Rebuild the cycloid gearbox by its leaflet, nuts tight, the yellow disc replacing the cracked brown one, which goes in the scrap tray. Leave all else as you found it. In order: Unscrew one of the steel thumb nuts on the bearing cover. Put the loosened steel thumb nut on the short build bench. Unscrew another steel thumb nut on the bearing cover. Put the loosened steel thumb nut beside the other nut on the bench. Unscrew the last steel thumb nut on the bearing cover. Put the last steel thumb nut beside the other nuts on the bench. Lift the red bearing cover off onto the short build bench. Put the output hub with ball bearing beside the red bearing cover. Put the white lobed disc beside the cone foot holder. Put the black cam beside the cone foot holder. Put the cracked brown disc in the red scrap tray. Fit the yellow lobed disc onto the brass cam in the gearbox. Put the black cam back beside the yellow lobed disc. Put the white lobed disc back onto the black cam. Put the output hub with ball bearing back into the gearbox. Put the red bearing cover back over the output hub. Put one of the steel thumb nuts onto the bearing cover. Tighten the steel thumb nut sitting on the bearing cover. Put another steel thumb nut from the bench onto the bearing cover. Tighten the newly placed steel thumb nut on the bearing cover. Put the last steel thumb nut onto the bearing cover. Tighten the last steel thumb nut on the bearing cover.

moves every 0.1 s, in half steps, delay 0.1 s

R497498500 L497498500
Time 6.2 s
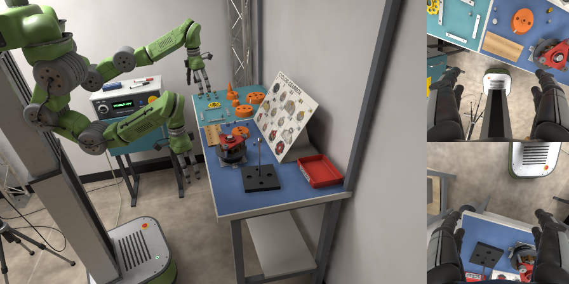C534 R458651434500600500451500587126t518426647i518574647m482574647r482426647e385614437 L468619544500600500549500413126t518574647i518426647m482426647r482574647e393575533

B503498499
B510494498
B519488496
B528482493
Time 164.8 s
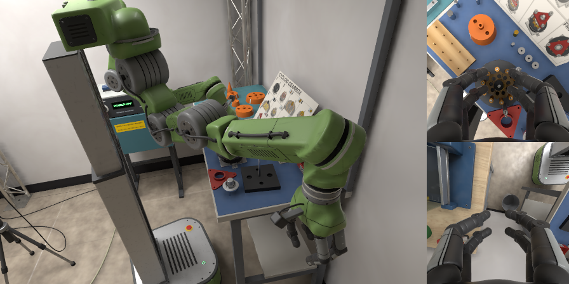C534 R538621327500600500459500591025t518480646i518521646m482521646r482480647e487577382 L502656497521593531581501442035t518526647i518475647m482475647r482526647e420612510

L499538502
L496534502
L497528500
L497516500
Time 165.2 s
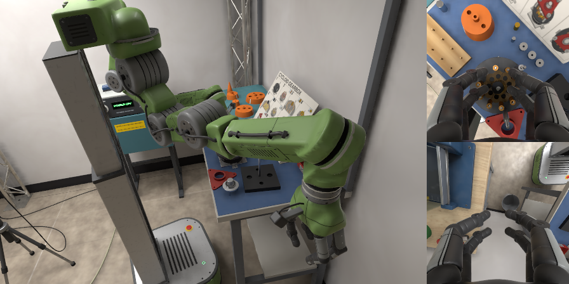C534 R538621327500600500459500591025t518480646i518521646m482521646r482480647e487577382 L502665497521593530581500441035t518526647i518475647m482475647r482526647e419616510

hold
hold
hold
hold
L499500502
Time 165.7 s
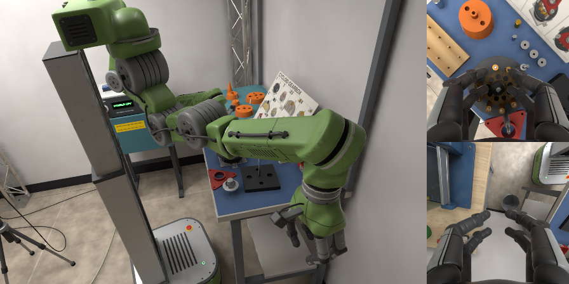C534 R538621327500600500459500591025t518480646i518521646m482521646r482480647e487577382 L502666497521593530581500441035t518526647i518475647m482475647r482526647e419616511

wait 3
Lm500504501r500496501
hold
Lm500504501r500496501
Lm500504501r500496501
Lm500504501r500495500
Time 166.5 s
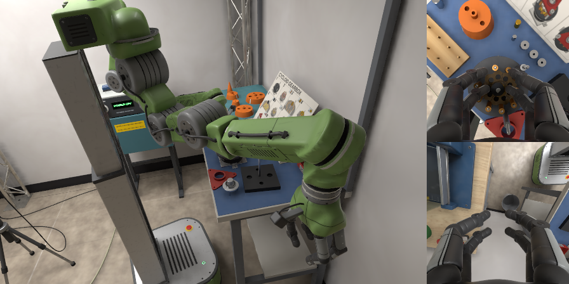C534 R538621327500600500459500591025t518480646i518521646m482521646r482480647e487577382 L503666497521593530581500441035t518526647i518475647m482478648r482522648e419616510

Lm500505500r500494500
Lm500506499r500494499
Lm500507499r500494499
Lr500493499
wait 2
L497486503
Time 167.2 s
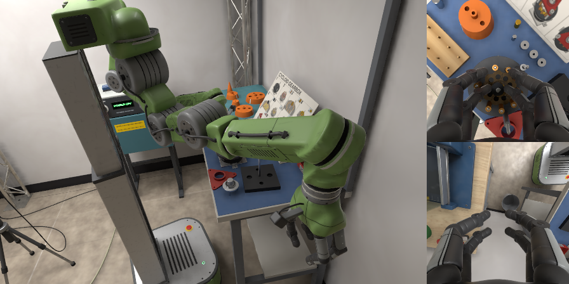C534 R538621327500600500459500591025t518480646i518521646m482521646r482480647e487577382 L503666497521593530581500441035t518526647i518475647m482481649r482519649e419616510

L497470503
L499458502
L497456500
L496456502
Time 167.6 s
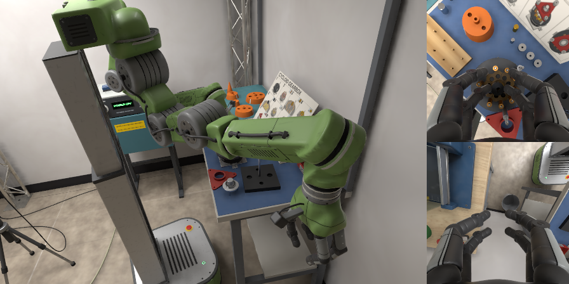C534 R538621327500600500459500591025t518480646i518521646m482521646r482480647e487577382 L503659497522593529581500441035t518526647i518475647m482481649r482519649e420614510

L495458509500498500500
L491466531500492500500
L483476553502486501500
L476488578502482501500
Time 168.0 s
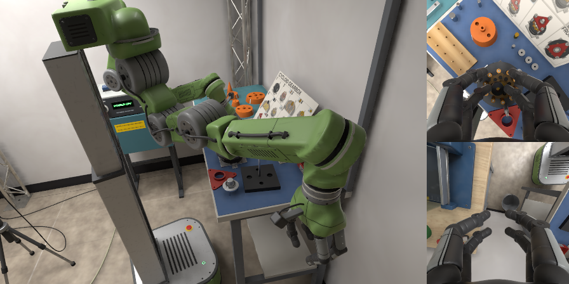C534 R538621327500600500459500591025t518480646i518521646m482521646r482480647e487577382 L501652501521593530583500444035t518526647i518475647m482481649r482519649e419611511

L472494596500478500500
L469498603501476498500
L467498605503474500500
L469500603502474501500
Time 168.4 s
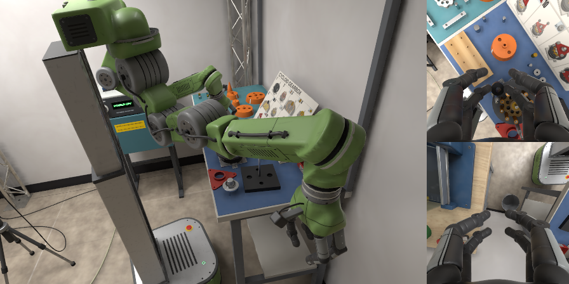C534 R538620327500600500459500591025t518480646i518521646m482521646r482480647e487577382 L495651524515593534592500460035t518526647i518475647m482481649r482519649e412611516

L470502604502474501500
L470504604503474500500
L470506604503476500500
L469510606502476501500
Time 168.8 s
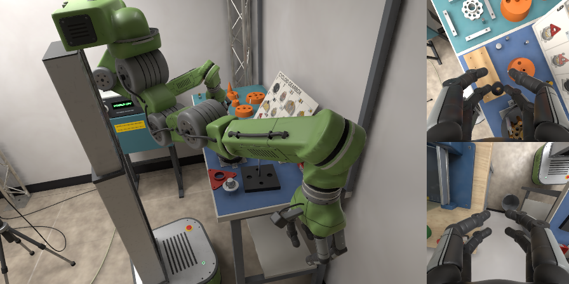C534 R538621327500600500459500591025t518480646i518521646m482521646r482480647e487577382 L489652546509593536597500477035t518526647i518475647m482481649r482519649e409612518

L469514606502474501500
L470516604501474498500
L470520601501476498500
L471524600503476500500
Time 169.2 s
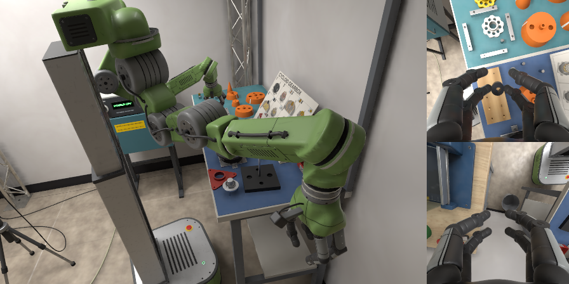C534 R538621327500600500459500591025t518480646i518521646m482521646r482480647e487577382 L483655565503593536600500494035t518526647i518475647m482481649r482519649e410613519

L472532598502476501500
L473544594502478501500
L474556590503480500500
L479568571501484498500
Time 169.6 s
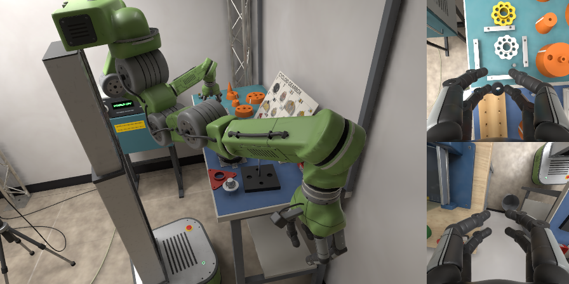C534 R538621327500600500459500591025t518480646i518521646m482521646r482480647e487577382 L477665587495593536599501512035t518526647i518475647m482481649r482519649e415617525

L484574552501488498500
L490566528
L494554511503498500500
L497542503
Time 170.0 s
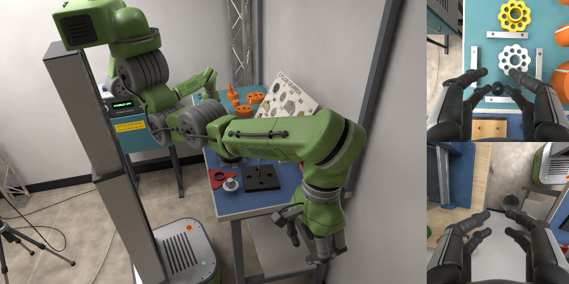C534 R538621327500600500459500591025t518480646i518521646m482521646r482480647e487577381 L475677595493593536598501518035t518526647i518475647m482481649r482519649e417621527

L498532499
L500520500500500497500
L499512502
hold
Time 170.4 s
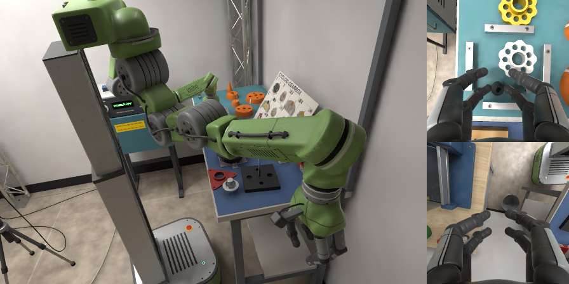C534 R538621327500600500459500591025t518480646i518521646m482521646r482480647e487577381 L475684595493593536598500518035t518526647i518475647m482481649r482519649e417623527

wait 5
L497500500
hold
hold
L497502500m500503499r500497499
Lm500501500r500499500
Lt500501500i500499500m500499500r500501500
Lt500502500i500498500m500498500r500502500
Lt500503500i500497500m500497500r500502500
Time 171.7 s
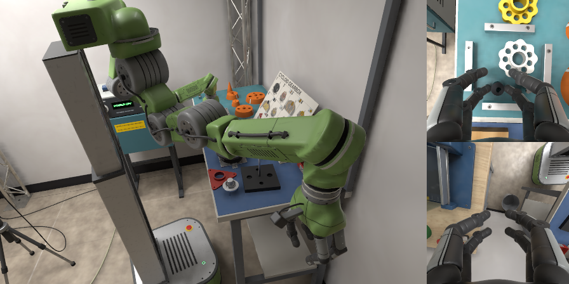C534 R538621327500600500459500591025t518480646i518521646m482521646r482480647e487577382 L475684594493593536598500518036t518527647i518474647m482480649r482521650e417623527

Lt500504500i500496500m500497500r500503500
Lt500501500i500498500
Lt500499500i500501500
Lt500497500i500503500m500499499r500501499
Lt500497500i500503500m500496498r500503498
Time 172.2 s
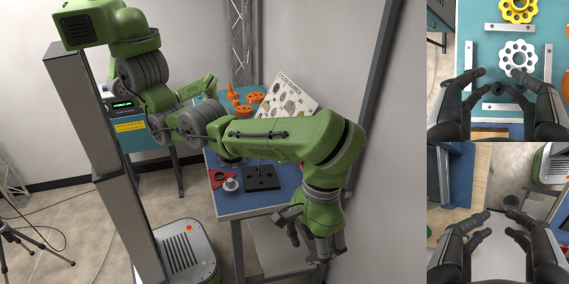C534 R538621327500600500459500591025t518480646i518521646m482521646r482480647e487577382 L475684594493593536598500518042t518529647i518471647m482477649r482523650e417623527

R497498503 L499496502m500496498r500504498
R503498518500498500500 L499484502m500497498r500503498
R511496534500496500500 L497468503m500499499r500501499
R521496560500492500500 L497454510497498500500
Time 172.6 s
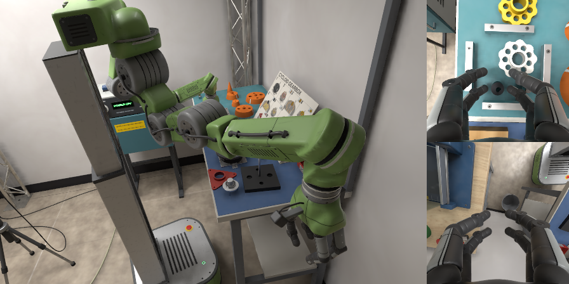C534 R538621328500600500459500591025t518480646i518521646m482521646r482480647e487577382 L475683594493593537598500518036t518526647i518474647m482474647r482526647e417623527

R527498581500488500500 L498446524494496501500m500501500
R534498599500486500500 L503446551487492497500
R536496606500486500500 L504454578478488495500
R536496608502484501500 L505466596475486493500
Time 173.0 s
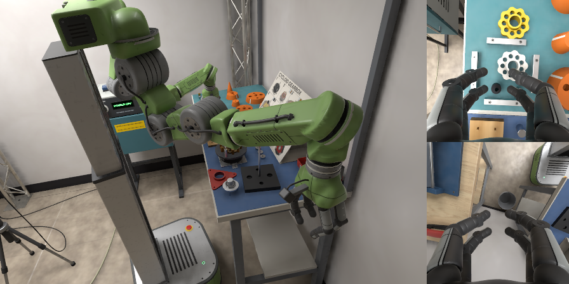C534 R546620347500600500451500587025t518480646i518521646m482521646r482480647e487580395 L476671602493595530598500522036t518526647i518474647m482474647r482526647e423617535

R533498609502484501500 L505480606475484493500
R530500609503484500500 L503490608473484492500
R529500608501484498500 L503494602475486490500
R526500608501482498500 L501504582479488491500
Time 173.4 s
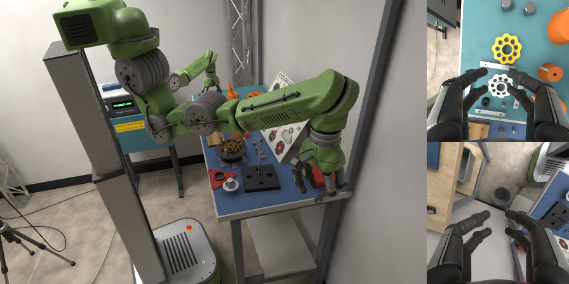C534 R553620370500600500441500581025t518480646i518521646m482521646r482480647e488582405 L477668623496599509594501533036t518526647i518474647m482475647r482526647e434607559

R523502608502482501500 L498514563486490492500
R523504608502482501500 L498522534494494495500
R520504609503482500500 L500524510
R518506609503482500500 L500520500
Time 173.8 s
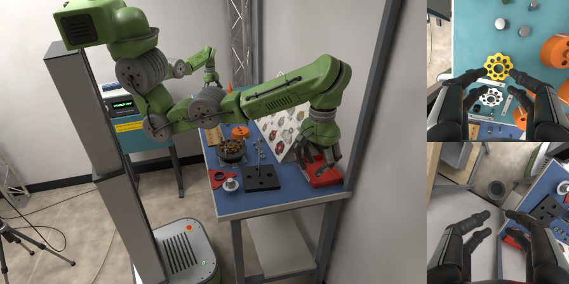C534 R559621394500600499431500572025t518480646i518521646m482521646r482480647e489583415 L477671635499600499592501538036t518526647i518474647m482475647r482526647e437602570

R515508609501480498500 L498510499
R511508611501478498500 L498504499
R505508612502478501500
R501510611502478501500
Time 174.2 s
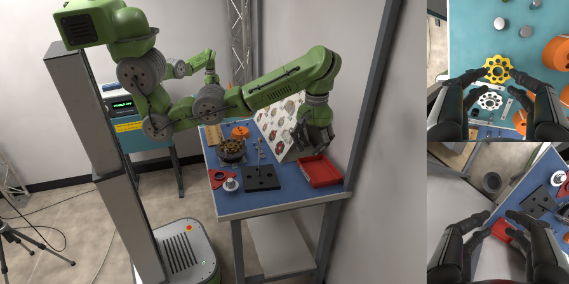C534 R562623415500600499422501563025t518480646i518521646m482521646r482480647e489585422 L478673635500600500592500539036t518526647i518474647m482475647r482526647e437603570

R496512610501478498500
R488516608501478498500
R480516607503476500500
R472518606503476500500
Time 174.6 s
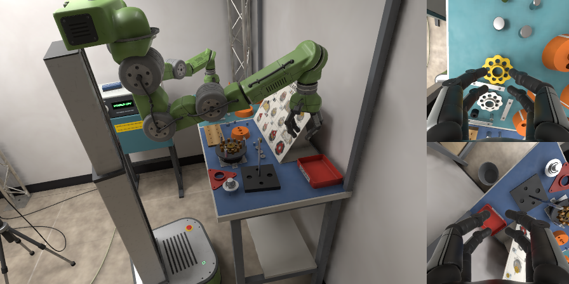C534 R562626439500600499413501549025t518480646i518521646m482521646r482480647e488587432 L478674635500600500592500538036t518526647i518474647m482475647r482526647e436603569

R463522604502474501500e480514538
R452526598500474500500e471514533
R445526591501474498500e467520528 Le503496503
R435530584503474500500
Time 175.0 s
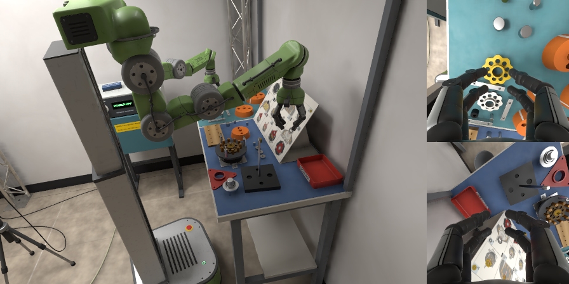C534 R553631464501600499404501529025t518480646i518521646m482521646r482480647e481592441 L478674635500600500592500538036t518526647i518474647m482475647r482526647e437603569

R426532576502474501500
R416534566502474501500
R411534557502474501500
R406536547502476501500
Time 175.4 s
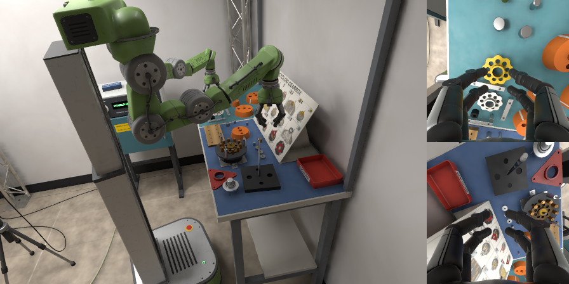C534 R537638480501600500401501510025t518480646i518521646m482521646r482480647e470598443 L478674635500600500592500538036t518526647i518474647m482475647r482526647e437603569

R402536539502478501500
R400538532502478501500
R399538527500480503500
R404538523500482503500
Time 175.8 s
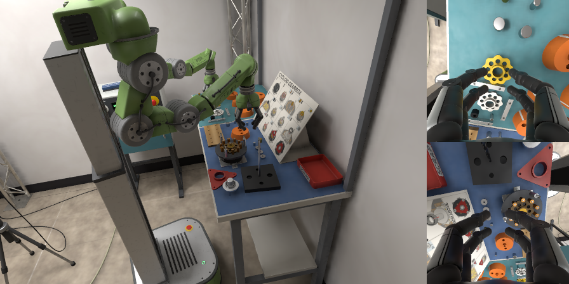C534 R516646489501600500400501494025t518480646i518521646m482521646r482480647e457605439 L478674635500600500592500538036t518526647i518474647m482475647r482526647e437602570

R421536519500484503500
R444530512502488501500
R467524507502494501500
R483516502
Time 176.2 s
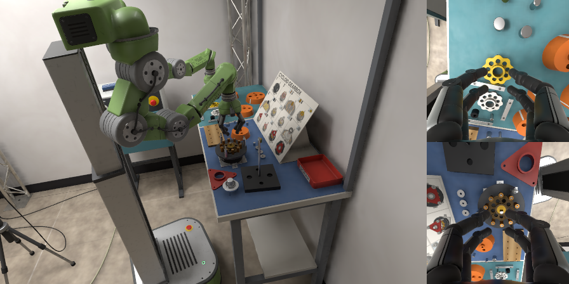C534 R501653493501600500401501483025t518480646i518521646m482521646r482480647e451609436 L478674635500600500592500538036t518526647i518474647m482475647r482526647e437602570

R496510499
R500504497
hold
R498500496500498500500
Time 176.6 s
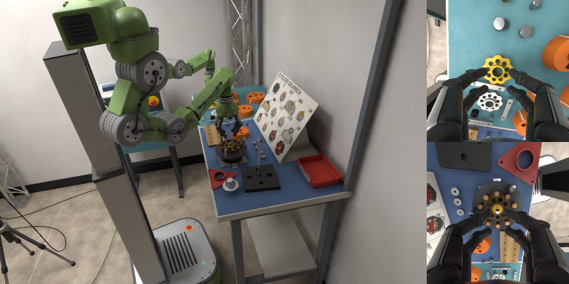C534 R500655493500600500401500483025t518480646i518521646m482521646r482480647e451610436 L478674635500600500592500538036t518526647i518474647m482475647r482526647e437602570

hold
R500500497500500500500
hold
hold
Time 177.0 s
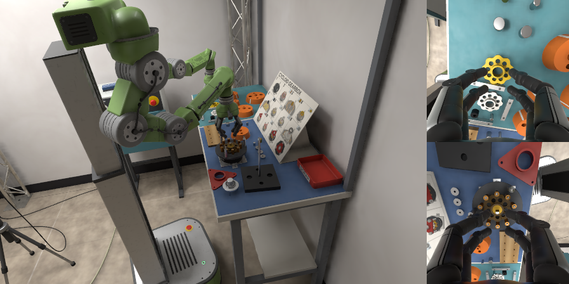C534 R500655493500600500402500483025t518480646i518521646m482521646r482480647e451610436 L478674635500600500592500538036t518526647i518474647m482475647r482526647e437603570

R498498496 L499496494
L501494493
R498498496
hold
hold
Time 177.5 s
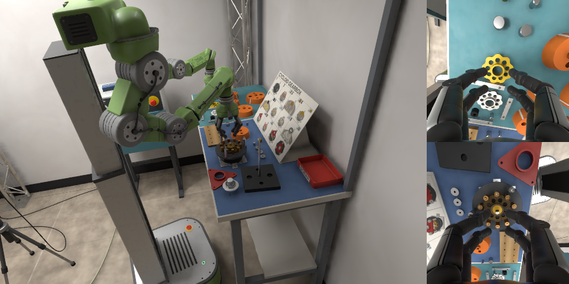C534 R500655493500600500401500483025t518480646i518521646m482521646r482480647e451610435 L478673634500600500592500538036t518526647i518474647m482475647r482526647e437603569

R501510496
R502522494
R502536494
R501546496
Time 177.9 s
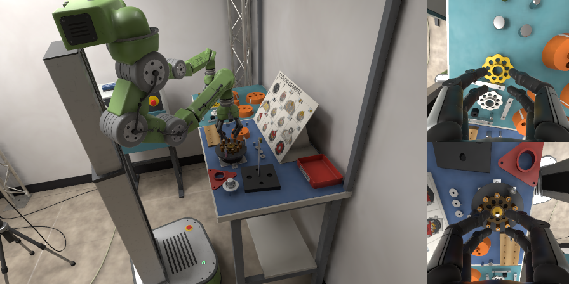C534 R500660492500600500401500483025t518480646i518521646m482521646r482480647e451612435 L478673634500600500592500538036t518526647i518474647m482475647r482526647e437603569

R500548497
R498542499
R498532499
R498522496
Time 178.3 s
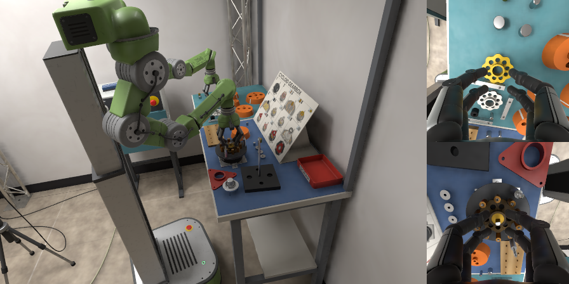C534 R501668493500600500401500483025t518480646i518521646m482521646r482480647e450616435 L478673634500600500592500538036t518526647i518474647m482475647r482526647e437603569

R500510497
R500502497
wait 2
Rt500502500i500498500m500498500r500503500
Rt500504500i500495500m500495500r500505500
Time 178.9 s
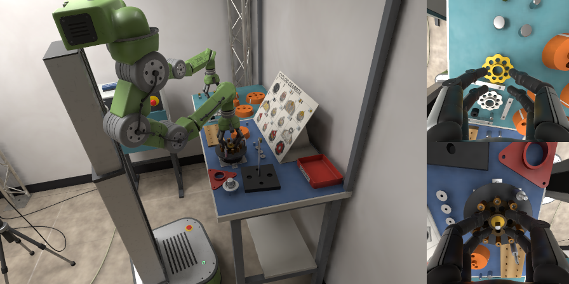C534 R501670492500600500401500483024t518480646i518520646m482520646r482480647e450617434 L478673634500600500592500538036t518526647i518474647m482475647r482526647e437603569

Rr500505500
Rt500504500i500495500m500495500r500505500
Rt500504500i500495500m500495500r500505500
Rt500504500i500495500m500495500r500505500
